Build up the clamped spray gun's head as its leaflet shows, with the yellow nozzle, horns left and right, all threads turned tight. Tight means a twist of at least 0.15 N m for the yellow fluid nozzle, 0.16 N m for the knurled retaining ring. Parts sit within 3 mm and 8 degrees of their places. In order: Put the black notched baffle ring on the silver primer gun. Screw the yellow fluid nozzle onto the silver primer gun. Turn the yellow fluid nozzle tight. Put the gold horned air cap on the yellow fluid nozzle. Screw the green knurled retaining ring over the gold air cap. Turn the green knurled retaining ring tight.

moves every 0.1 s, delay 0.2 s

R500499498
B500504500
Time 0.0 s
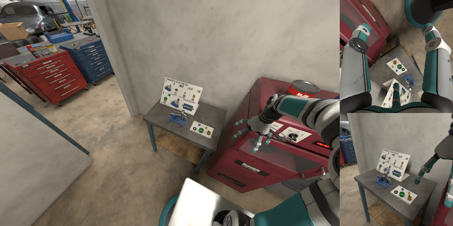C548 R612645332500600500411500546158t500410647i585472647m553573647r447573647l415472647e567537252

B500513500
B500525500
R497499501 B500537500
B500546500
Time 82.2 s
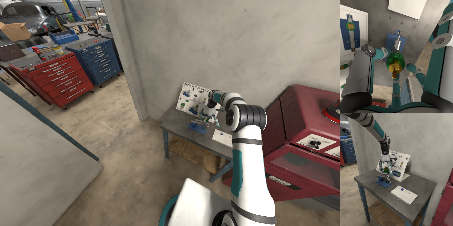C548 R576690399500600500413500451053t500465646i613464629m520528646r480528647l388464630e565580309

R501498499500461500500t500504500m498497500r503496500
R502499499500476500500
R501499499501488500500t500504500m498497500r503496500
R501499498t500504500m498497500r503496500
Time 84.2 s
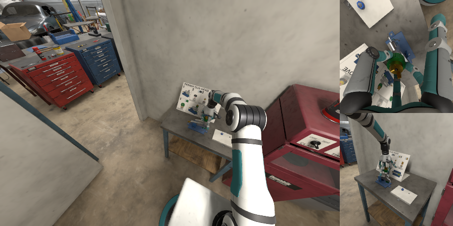C548 R577690400500600500413500550038t500473646i599468640m517521646r485523647l402468641e565581309

R501498498500553500500
R501498498500553500500
R501498498500554500500i497501502l503501501
R501498498500554500500
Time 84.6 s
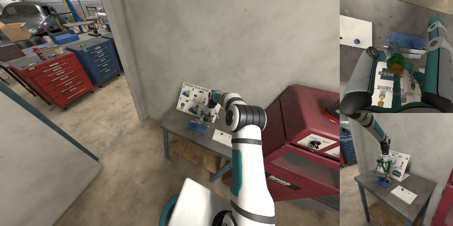C548 R577690399500600500485500599038t500473646i597469642m516522646r485523647l404469642e565581309

R501498498501553500500i497501501l503501502
R501498498501553500500i499500500l504501502
R501498498500553501500
R501498498500553501500i497501501m492493496r507486494l502500500
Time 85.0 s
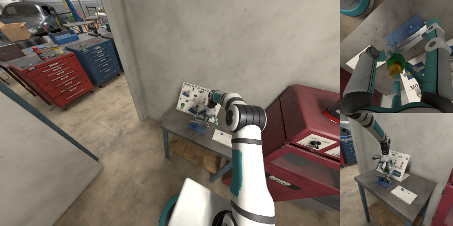C548 R577690399500600500552500585038t500473646i593470644m516522646r485523647l407470644e565581309

R501498498500553500500l501500500
R501498498500553500500
R501498498500554500500i498501501l501500500
R501498498500554500500
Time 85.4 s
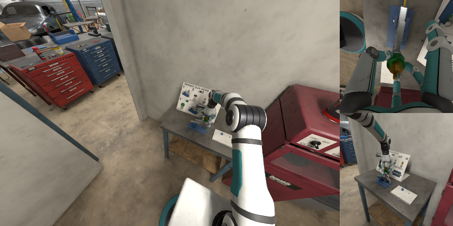C548 R577690400500600500597500522038t500473646i591471644m516522646r485523647l410471645e565581309

R500498498500553500500
R500498498500553500500
R500498498500553500500
R500498498500553500500
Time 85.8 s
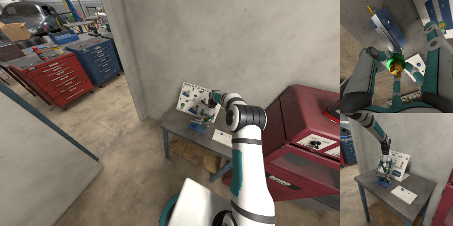C548 R577690400500600500584500446038t500473646i590471645m516522646r485523647l411471645e566581309

R500498498500551499500t500509496m494495497r505490495
R500498498500539499500t500503499m498498499r502496499
R500498498500523500500t500499500m501500500r500501500
R500499498501504500500m500501500
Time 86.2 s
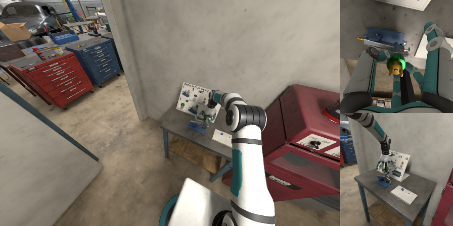C548 R577690399500600500518500402039t500473647i590471645m516522646r485523647l411471645e565581309

R500499499501487500500m500501500r499501500
R500499499500468500500t500500499m500501500
R500499499500454500500t500497500i503499499m502503500r497503500l497499499
R501499498500448500500t500493499i510497495m504505499r496505499l490497495
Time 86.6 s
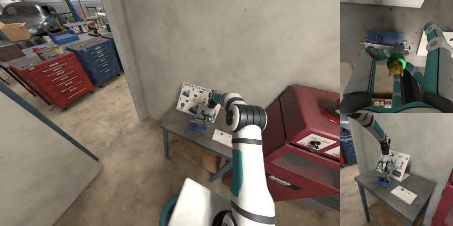C548 R577690400500600500526500403042t500471647i590471645m517523647r484525648l411471645e565580309

R501499498500447500500t500494500i513495492m504505499r496503499l487496493
R501499498500447500500t500497500i516494489m502503500l487496492
R500499498500447500500l488496491
R500498499500447500500i510497492l489497492
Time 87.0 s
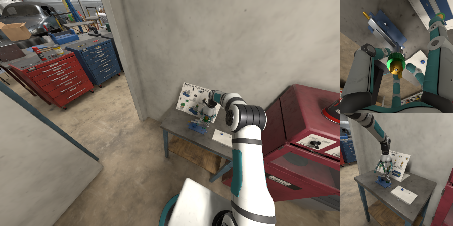C548 R577690399500600500591500458053t500465646i601467638m521528646r480528647l400467639e565581309

R500498499500447500500i506498495
R501499498500447500500i504499496l494498495
R501499498500447500500l498499498
R501499499500447500500i501500499
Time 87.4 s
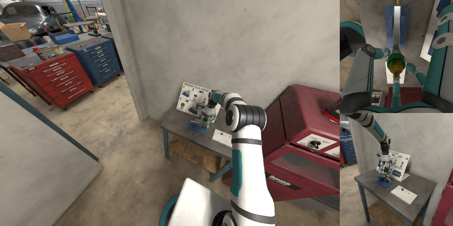C548 R577690400500600500597500526054t500465646i611464631m520528646r480528647l389464631e565581309

R500499499500447500500
R500499498500447500500
R500498498500447500500
R501498498500447500500
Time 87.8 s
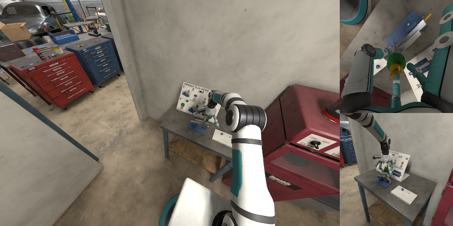C548 R577690400500600500549500587054t500465646i613464629m520528646r480528647l388463630e565581309

R501499499500447500500
R500499499500447500500
R500499499500447500500
R500499498500447500500
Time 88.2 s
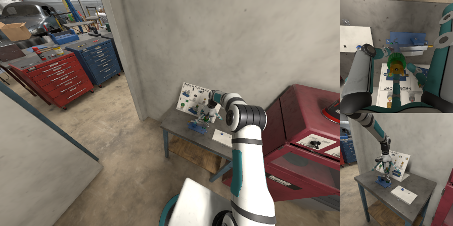C548 R577690400500600500472500596054t500465646i613464629m520528646r480528647l388463630e565581309

R501499498500447500500
R501498498500447500500
R500498498500447500500
R500499499500447500500
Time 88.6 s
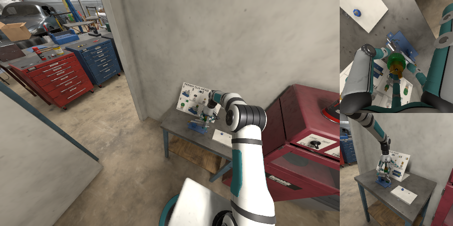C548 R577690400500600500412500547054t500465646i613464629m520528646r480528647l388463630e565581309

R500499499500447500500
R500499498500447500500
R500498498501447500500
R501499498501447500500
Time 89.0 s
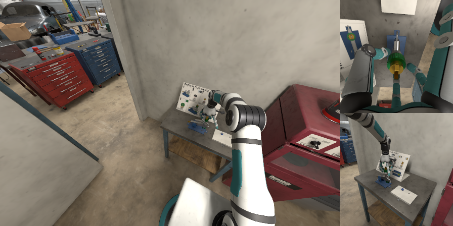C548 R577690400500600500405500470054t500465646i613464629m520528646r480528647l388463630e565581309

R501499499500449500500t500501500m499499500r501498500
R501499499500461500500t500505500m497496500r503496500
R500499499500475500500r503496500
R500499498500488500500t500505500m497496500r503496500
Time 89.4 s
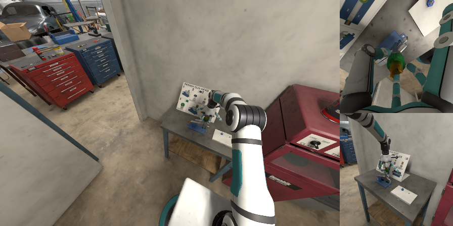C548 R577690400500600500457500410051t500467646i613464629m520527646r480527647l388463630e565581309

Rt500505500m497496500r503496500
Rt500504500m497496500r503496500
Rt500499500m497496500r503496500
R501498498500502500500t500503498m498498498r502497498
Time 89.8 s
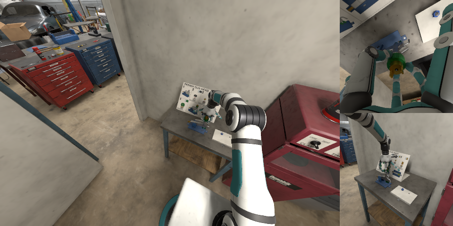C548 R577690400500600500467500406042t500471647i613464629m517524647r483523647l388463630e565581309

R501499499500508500500t500509496i495501504m496494497r505494496l504501503
R501500499501517500500t500514494i494502505m494492495r507491494l506502505
R501499499501532500500i494502505m494491495l506502505
R501498498500546500500i494502505r506490495l506502505
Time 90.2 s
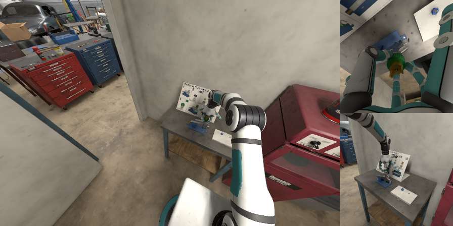C548 R577691400500600500455500411039t500473646i609464632m516522646r484523646l391464632e565581309

R501498498500552500500i494502505l506502505
R501498498500553500500i494502504l506502505
R501498498500553500500i494502504l506502504
R501498498500553500500i494502504l506502504
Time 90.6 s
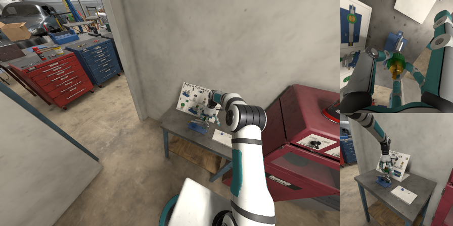C548 R577691399500600500407500464039t500473646i603467637m516522646r484522646l397466638e565581309

R500498498500553500500i493502504r506490495l505502503
R500498498500554500500i493502504l506502503
R501498498500554500500i493502504l505502503
R501498498500553500500i494502503l505502503
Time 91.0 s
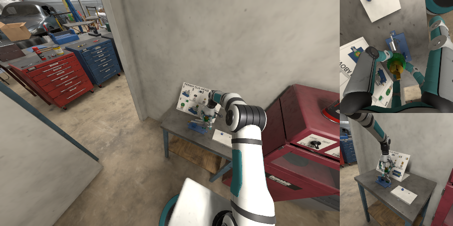C548 R577691399500600500409500542039t500473646i595469642m516522646r484522646l404469642e565581309

R501498498500553500500l505501502
R500498498500553500500
R500498498501553500500
R500498498501553500500
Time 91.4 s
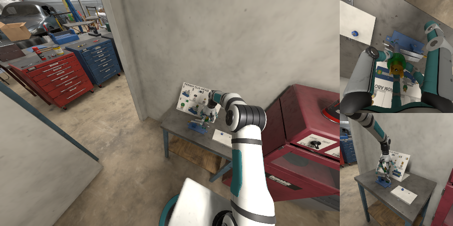C548 R577691399500600500457500590039t500473646i590471645m516522646r485522646l409470645e565581309

R500498498500553500500
R501498499500553501500
R501498498500553501500
R500498498500554500500
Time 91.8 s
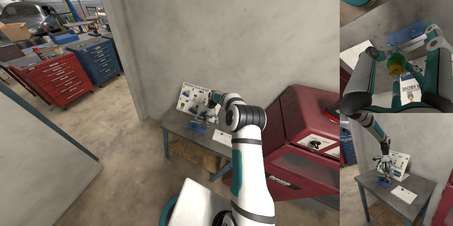C548 R577691399500600500534500594039t500473646i589471645m516522646r485522646l411470645e565581309

R500498499500554500500
R500498499500553500500m492492496r504489496l500501500
R500498498500553500500
R500498498500553500500
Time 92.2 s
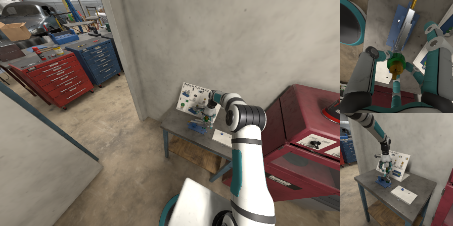C548 R577691399500600500591500541039t500473646i589471645m517522646r485522646l411470645e565581309

R501498498500553500500
R501498498500553500500
R500498498500553500500
R500498498500553500500m494491496r506490495
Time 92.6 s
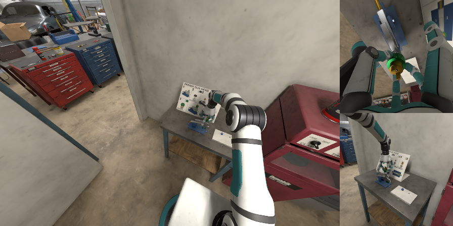C548 R577691399500600500593500464038t500473646i589471645m516522646r484522647l411471645e566581309

R500498498500553500500
R500498498500551499500t500509496m496493497r505492496
R500498499500539499500t500503499m498498499r501497499
R500498499500524500500t500499500m500501500r499500500
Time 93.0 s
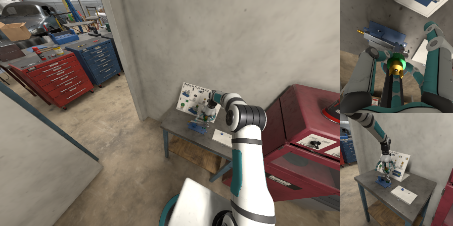C548 R577691399500600500539500408038t500473646i589471645m516522646r484522647l411471645e566581309

R501498499501504500500r499500500
R501499498501487500500t500499500m500501500r499500500
R500499498500468500500r499501500
R500499499500454500500t500497500i502499499m502502500r499503500l498499499
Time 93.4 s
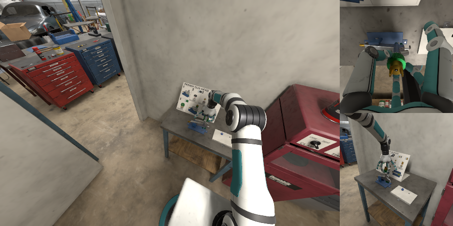C548 R577691400500600500516500401042t500471647i589471645m516524647r482523647l411471645e565581309

R501499499500448500500t500494500i509497495m503504500r497505500l491497495
R501499498500447500500t500495500i513496492m503503500l487496493
R501499498500446500500i513496492l483494490
R500499498500447500500i512496492l486495490
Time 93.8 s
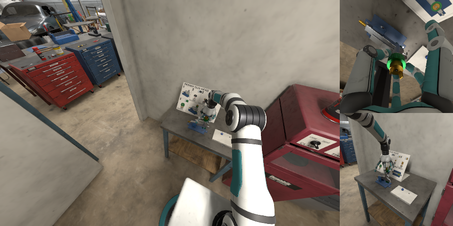C548 R577691400500600500574500433049t500467647i594470643m518526647r481526647l407470643e565581309

R500498499500447500500i509497494l490496492
R500498499500447500500i508497494r500500499
R501499498500447500500i506498495l497499498
R501499498500447500500l496499496
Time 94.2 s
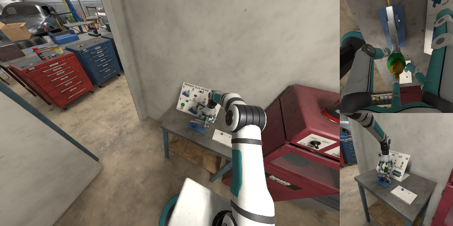C548 R577691400500600500600500507053t500465647i608465633m520527647r479528647l392465634e565581309

R501499499500447500500
R500499499500447500500i501500499
R500499498500447500500
R500498498500447500500
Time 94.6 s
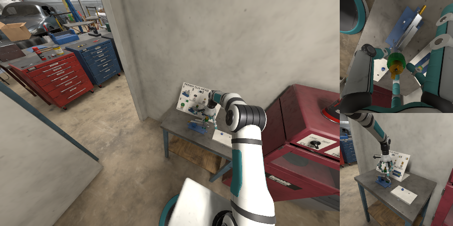C548 R577691400500600500565500576053t500465647i612464630m520527647r479527646l389464630e565581309

R500498499500447500500i502499498
R501499499500447500500
R501499498500447500500
R500499498500447500500i501500499
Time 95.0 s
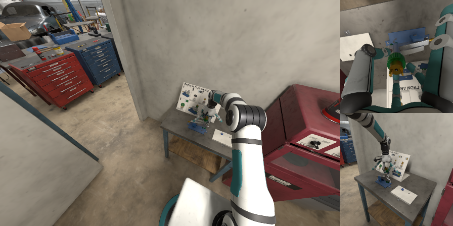C548 R577691400500600500481500598053t500465647i612463630m520527647r479527646l388463629e565581309

R500499498500447500500
R500499499500447500500
R501498499500447500500
R500498498500447500500
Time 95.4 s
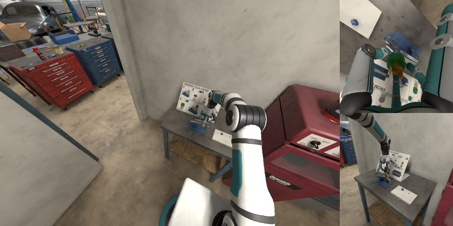C548 R577691400500600500417500555053t500465647i612464630m520527647r479527646l388463629e565581309

R500499498500447500500i502499498
R500499498500447500500
R501499499501447500500
R501499499501447500500i501500499
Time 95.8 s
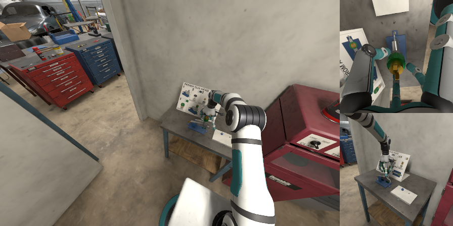C548 R577691400500600500401500489053t500465647i612464630m520527647r479527646l388463629e565581309

R501499498500447500500
R500498498500449500500t500502500m499498500r501500500
R500498498500461500500t500505500m497495500r503497500
R500499498500475500500
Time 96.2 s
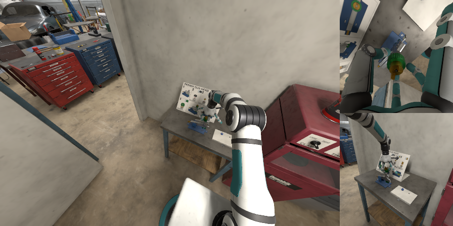C548 R577691399500600500446500416052t500465647i612464630m520527647r479528646l388463629e565581309

R500499499500488500500t500505500m497495500r503497500
R501499499t500505500m497495500r503496500
Rt500505500m498498500
Rt500500499m499499499r502496500
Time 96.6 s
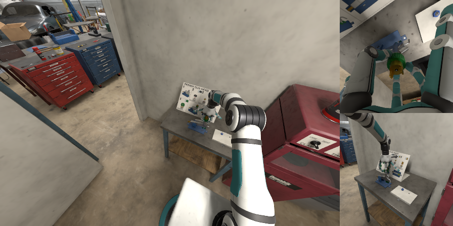C548 R577691400500600500467500406043t500471647i611464631m517523647r482525646l388463629e565581309

R500499498501502500500t500503498m497496498r501498499
R500499498501508500500t500509496i499500501m495492496r503495497l503501503
R500499499500517500500t500511496i495501504m494491496r504494497l506502505
R501499499500532500500t500512495i493502506m493491496r505494497
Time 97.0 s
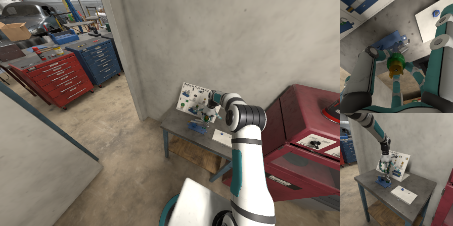C548 R577691399500600500464500407040t500471647i611464631m516522647r484523647l388463629e565581309

R500499499500546500500t500513495i493502506m492490495r505492497l506502505
R500499498500552500500i494502505m492489495r505491496l506502505
R500499498500553500500t500513494i495502504m492489494l506502505
R501499499500553500500l506502504
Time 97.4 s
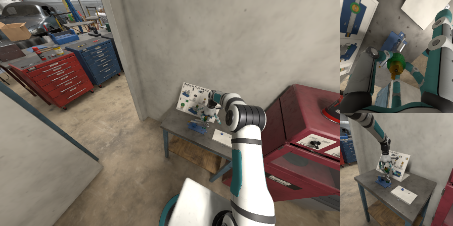C548 R577691400500600500422500438039t500473646i605466636m516522647r484523646l394466635e565581309

R501499499500553500500i497501502l506502504
R501499499500554500500l507502504
R500499499501554500500l507502504
R500499498501553500500i499500501l507502504
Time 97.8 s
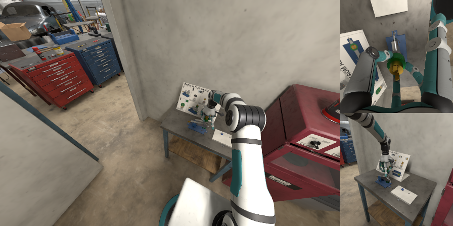C548 R577691400500600500401500512038t500473646i600468640m516522647r484523646l401468640e565581309

R501499498500553500500i498501501l506502503
R501499499500553500500
R501499499500553500500
R501498498500553500500i497501501l502501501
